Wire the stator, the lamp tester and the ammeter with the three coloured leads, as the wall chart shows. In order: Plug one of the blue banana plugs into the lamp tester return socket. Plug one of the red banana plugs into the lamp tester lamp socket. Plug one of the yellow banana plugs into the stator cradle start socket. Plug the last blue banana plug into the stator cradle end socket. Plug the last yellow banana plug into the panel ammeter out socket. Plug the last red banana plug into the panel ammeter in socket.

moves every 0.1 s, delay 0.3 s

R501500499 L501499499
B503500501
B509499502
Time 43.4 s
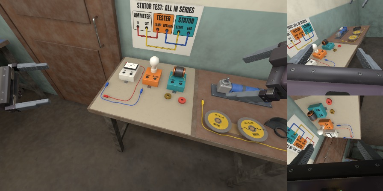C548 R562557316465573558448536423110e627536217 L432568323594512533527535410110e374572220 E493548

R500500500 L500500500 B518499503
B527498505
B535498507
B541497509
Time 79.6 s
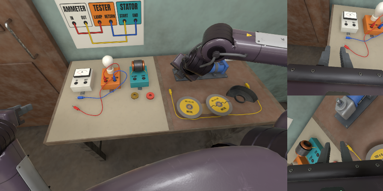C554 R546610365496577564570547447024e617545293 L400599310492564576599499510024e444623230 E479554

R535506505501519517500
R537506504500520518500
R540506504500521519500
R543508503501522521500
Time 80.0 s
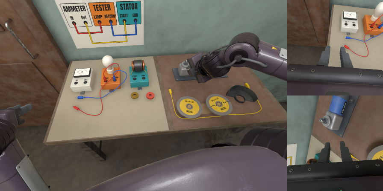C554 R560613367496575566542561433024e623554281 L400599310492564576599500510024e443623230 E479554

R546509502501524522500e501519464
R549509502500525524500e497520470
R551509502500526525500e496519473
R552510501500527526500e495518476
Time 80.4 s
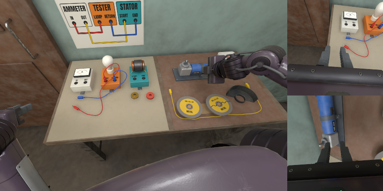C554 R578617369495574567498567426024e626563263 L400599310492564576599499510024e443623230 E479554

R552510500500527527500e494517481
R553511498500527527500e493516486
R553511498500526526500e493516491
R552512498500525525500e494515496
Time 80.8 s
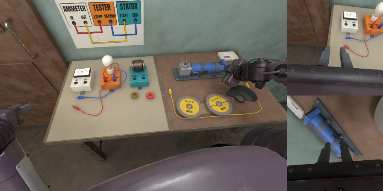C554 R605622371494572570438552441024e624573248 L400599310492564576599500510024e443623230 E479554

R549512497500523524500e495513501
R548512496500520521500e497509505
R546513496500515516500e499504508
R543513496500511511500e501501512
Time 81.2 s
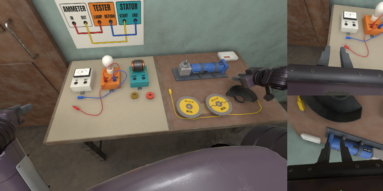C554 R628628370493569572406519472024e621580246 L400599310492564576599500510024e443623230 E479554

R537514497500507506500e502499513
R529514497500503503500e502497513
R519511498e501498510
R510508498
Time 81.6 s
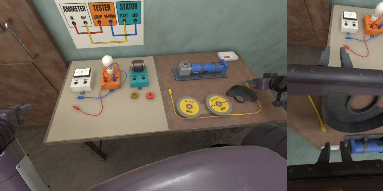C554 R647635369493568573401500490024e621581250 L400599310492564576599500510024e443623230 E479554

R504503498
hold
hold
hold
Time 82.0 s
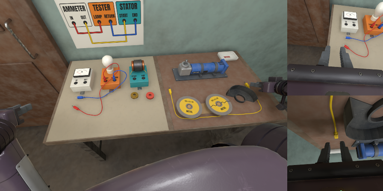C554 R653638368492568573400500490024e621580253 L400599310492564576599500510024e443623230 E479554

hold
R499499499
R498499499
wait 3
R498501500
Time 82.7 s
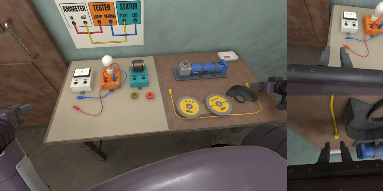C554 R653639368493568573400500490024e621580253 L400599310492564576599500510024e443623230 E479554

R497503502
R497507506
R497510509
R497513508
R498512507
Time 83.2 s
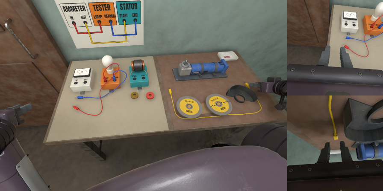C554 R652640369493568573400500490024e621580253 L400599310492564576599500510024e443623230 E479554

R498509504
R499505502
R499501500
hold
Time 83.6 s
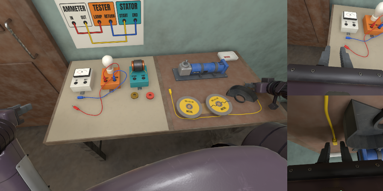C554 R651645373493568573400500490024e621581258 L400599310492564576599500510024e443623230 E479554

hold
R500499498499501500476
hold
R499499499500500500500
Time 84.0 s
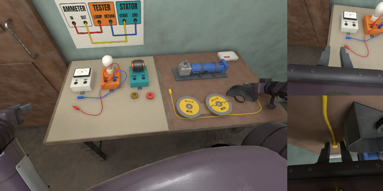C554 R651647374493568573400500490024e621581259 L400599310492564576599500510024e443623230 E479554

hold
hold
hold
hold
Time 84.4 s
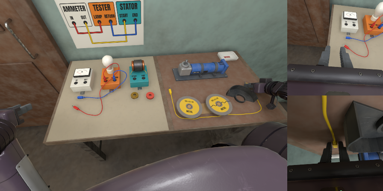C554 R651647374493568573400500491012e621581259 L400599310492564576599500510024e443623230 E479554

hold
R499493498
R499486497e500500497
R498475494
R497465491
R493457483500501502500e502495480
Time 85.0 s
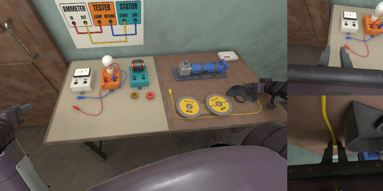C554 R651645374493568573400500491011e621581258 L400599310492564576599500510024e443623230 E479554

R489453475500502503500e499500475
R484454470500503505500e497502473
R479455468499503508500e495502474
R473456467499502510500e494504478
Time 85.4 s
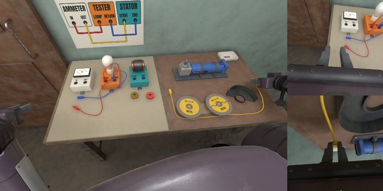C554 R649632370493568573400499492011e621579252 L400599310492564576599500510024e443623230 E479554

R469457468500502512500e496497477
R464457470500500516500e500483474
R460456471499497518500e503471474
R457456472499494520500e503469478
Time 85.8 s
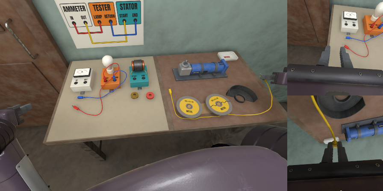C554 R641612356489568573401488496011e619581240 L400599310492564576599500510024e443623230 E479554

R455456474498491522500e502472483
R454457475497488522500e504471490
R453457476495486522500e504471495
R453457477492486522500e505470500
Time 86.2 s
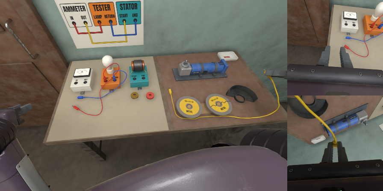C554 R624593344471563572407464494011e619571228 L400599310492564576599500510024e443623231 E479554

R452457478490485521500e505471505
R450457478487486520500e505474508
R449457480485488518500e506480510
R449458482483490516500e506489515
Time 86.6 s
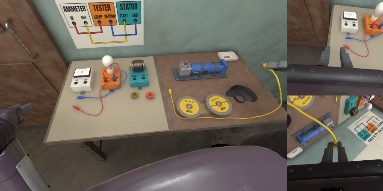C554 R604574334440554558425436483011e620558225 L400599310492564576599500510024e443623231 E479554

R448459484482493514500e507499517
R448463487481497511500e507509521
R448465490481500508500
R448469495481504506500
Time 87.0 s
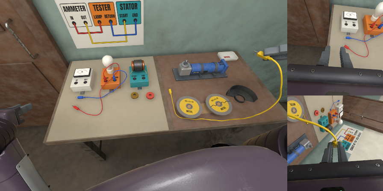C554 R579554325417545532450414492011e623550231 L400599310492564576599500510024e443623230 E479554

R447473500480508504500
R446480505480513503500
R445488510480516502500
R446499516480519502500
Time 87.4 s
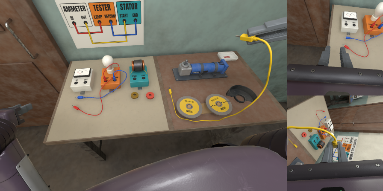C554 R559541322413543522459410515011e626555242 L400599310492564576599500510024e443623230 E479554

R448511521480523502500
R454523525480526502500
R460533527480528502500
R466540527480530502500
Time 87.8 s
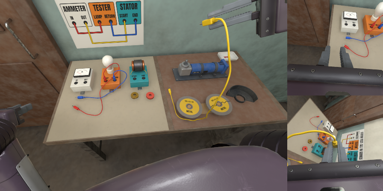C554 R532537329418550529472421555011e627553266 L400599310492564576599500510024e443623230 E479554

R471544527480531503500
R475546527481532504500
R477548527481532505500e470492549
R479550526482530506500e469494543
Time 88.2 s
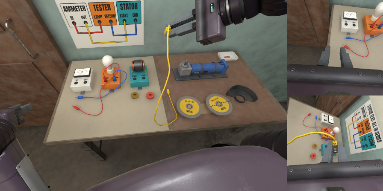C554 R517550339430557543500440580011e623547281 L400599310492564576599500510024e443623230 E479554

R480552526483529507500e467501540
R482554527485527508500e469508534
R483556527487523508500e473514528
R484557527490518507500e476523520
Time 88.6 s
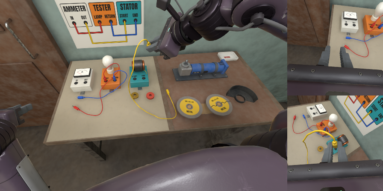C554 R506571351448567553543466584011e612544301 L400599310492564576599500510024e444623230 E479554

R485559526492514507500e481525514
R487560525494510506500e484524509
R489559524496506504500e486524507
R492554519498503503500e488522504
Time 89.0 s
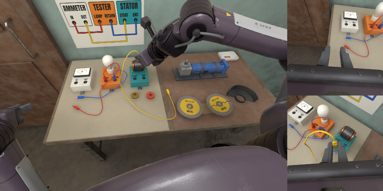C554 R497597365459572555574491567011e598553315 L400599310492564576599500510024e443623229 E479554

R495546513499502501500e490516504
R498534508500501500500
R500521504
R502510501
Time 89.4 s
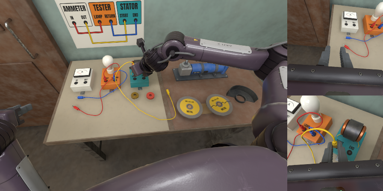C554 R491619374459573555579500561011e593560317 L400599309492564576599500510024e444623229 E479554

R502504500
hold
hold
hold
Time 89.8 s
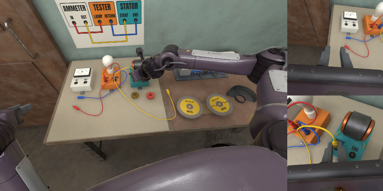C554 R490629377459573555580500560011e591563318 L400599309492564576599500510024e443623229 E479554

hold
hold
R501499499
hold
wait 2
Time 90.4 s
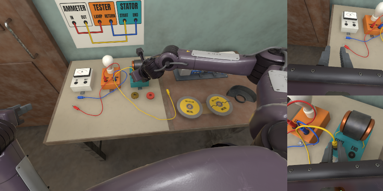C554 R490630377459573555580500560011e591563318 L400599309492564576599500510024e443623229 E479554

R500499499501500501500
R501500499504500503500
R501501499504500504500
R501503498502500502500
R500504498
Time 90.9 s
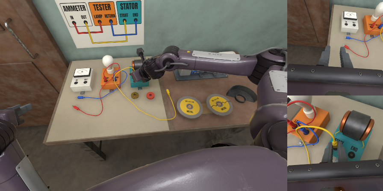C554 R491629377458572556580500560011e592564318 L400599309492564576599499510024e443623229 E479554

R499505499
R500506499
R500506499
R500507499
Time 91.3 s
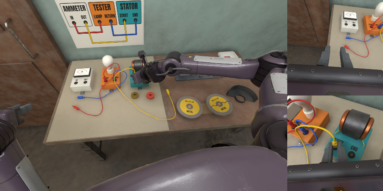C554 R491631377456569558580500560011e594565316 L400599309492564576599500510024e443623229 E479554

R501509499
R501509498
R501511499
R501512499
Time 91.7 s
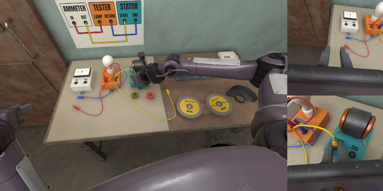C554 R491633378456568559580500560011e593566317 L400599310492564576599500510024e443623230 E479554

hold
R501510499
R501508499
R501507499
hold
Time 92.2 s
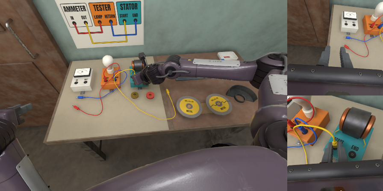C554 R490633378456567559580500560011e593566317 L400599310492564576599500510024e443624231 E479554

hold
hold
R500509499
R500512499
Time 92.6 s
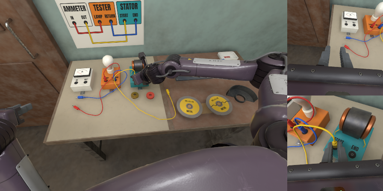C554 R491633378456568559580500560011e593566317 L400599310492564576599499510024e443623230 E479554

R501514499
R501515499
hold
R501514499
R501512499
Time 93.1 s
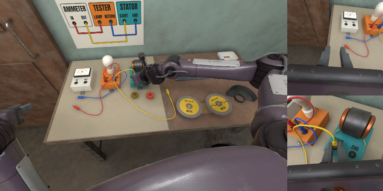C554 R490633378456567559580500560011e593566317 L400599310492564576599500510024e443624231 E479554

R501509499
R501507499
R501505499
hold
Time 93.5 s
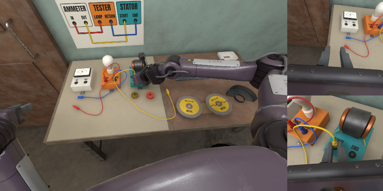C554 R491633378456568559580500560011e593566317 L400599310492564576599499510024e443623231 E479554

hold
R500507498
R500509498
R500511499
R501514499
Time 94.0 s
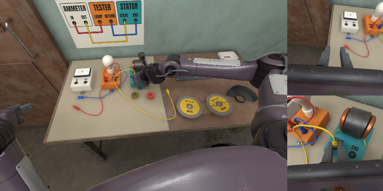C554 R491633378456568559580500560011e593566316 L400599310492564576599499510024e443623230 E479554

R501516499
R501518499
hold
R501517499
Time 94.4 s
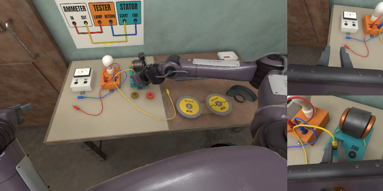C554 R490633378456567560580500560011e593567317 L400599310492564576599500510024e443624231 E479554

R501515498
R501512498
R501509498
R501507498
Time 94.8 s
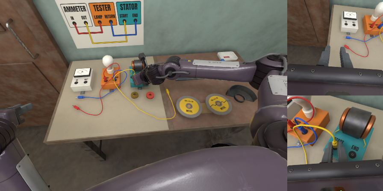C554 R490633379455567560580500560011e593567317 L400599311492564576599500510024e443624232 E479554

R501505498
hold
R501504498
hold
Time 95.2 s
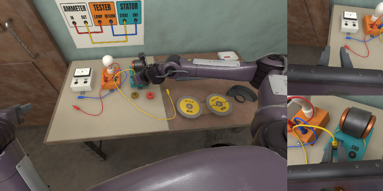C554 R491633378456568559580500560011e594566316 L400599310492564576599499510024e443623230 E479554

hold
R501501498
R501497498
R501492498e498495502
R501488498e499493502
R500487498
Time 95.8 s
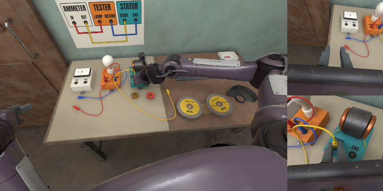C554 R491633377456568558580500560011e594566316 L400599310492564576599499510024e443623230 E479554

R500493498
R499497500
hold
hold
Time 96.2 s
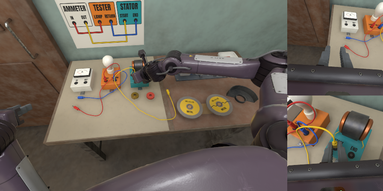C554 R491629377457569558580500560011e594564316 L400599309492564576599500510024e443624230 E479554

hold
R500501498498500498500
R500503499496500497500
R499502500497500498500
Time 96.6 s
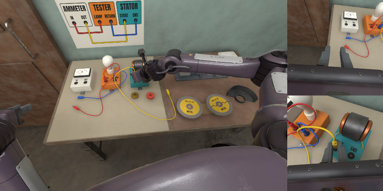C554 R491629377457569558580500560011e594564316 L400599309492564576599499510024e444623229 E479554

hold
hold
hold
R500500498
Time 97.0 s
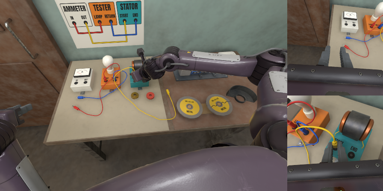C554 R491630377459572555580500560011e592564317 L400599309492564576599500510024e444623229 E479554

R500502499
R500503499
R500503499
R500503499
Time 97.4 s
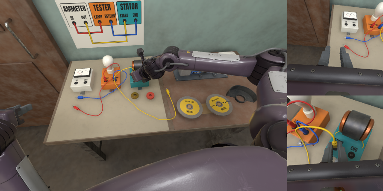C554 R491631377459573555580500560011e592564318 L400599309492564576599500510024e444623229 E479554

R500504498
R500504498500500499500
hold
hold
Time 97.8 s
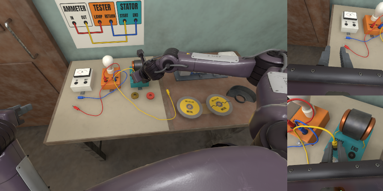C554 R491632377459572555580500560011e592565317 L400599309492564576599500510024e444623229 E479554

R501503498
hold
R500504498
hold
R501503497
R501502497
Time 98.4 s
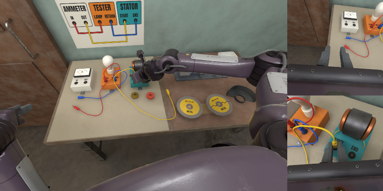C554 R491632377459572556580499560011e592565318 L400599310492564576599499510024e444623230 E479554

R501503498
R501504498500500500500
R501505498
R501506498
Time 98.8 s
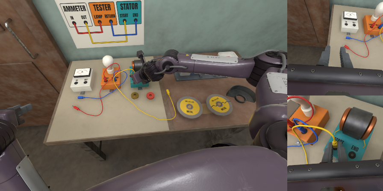C554 R491633377459572556580499560011e592565317 L400599309492564576599499510024e444623229 E479554

R501507499500500500500
R501508499
R501509499
hold
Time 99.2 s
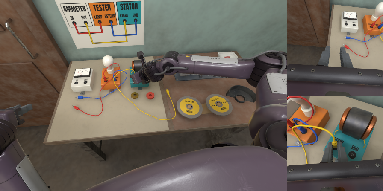C554 R490633378458571557580500560011e592566317 L400599310492564576599500510024e444623230 E479554

R500509499500500499500
R501510499
R501509499
R501507499500500500500
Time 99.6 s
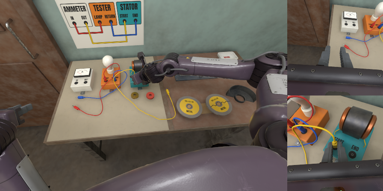C554 R490633378458570558580500559011e592567318 L400599310492564576599500510024e444624231 E479554

R501508499
hold
R500509499
R500500500500500500500
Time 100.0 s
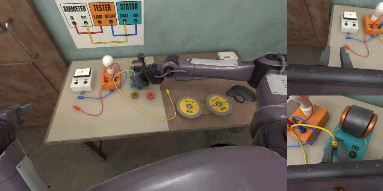C554 R490634378457569559580499559011e593567317 L400599310492564576599499510024e444623230 E479554

hold
hold
hold
hold
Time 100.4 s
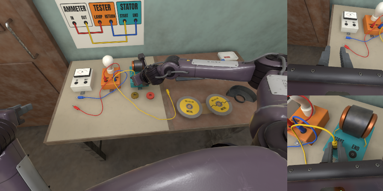C554 R491634377457569559580500559011e593567316 L400599310492564576599499510024e444623230 E479554

R500500500500500500513
hold
hold
hold
